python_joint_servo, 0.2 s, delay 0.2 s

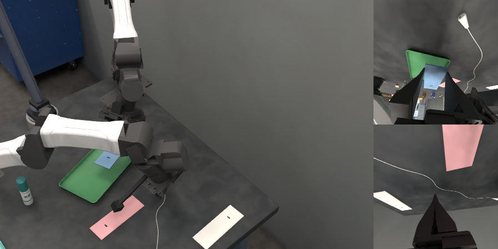R joints 34 65 23 75 69 -50, 498 30 45, 3 45 -89, -100 5 -1, 0. L joints 37 -8 124 42 74 -34, 276 109 74, 12 -43 -89, 96 28 0, 49. Camera 993 -470 997, -46 55 -69, 74 67 4
right.servo_j([0.592, 1.133, 0.394, 1.312, 1.206, -0.876])
right.gripper.move(0.000)
left.servo_j([0.644, -0.136, 2.156, 0.740, 1.295, -0.587])
left.gripper.move(0.049)

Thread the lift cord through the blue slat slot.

right.servo_j([0.593, 1.129, 0.436, 1.289, 1.209, -0.876])
right.gripper.move(0.020)
left.gripper.move(0.039)
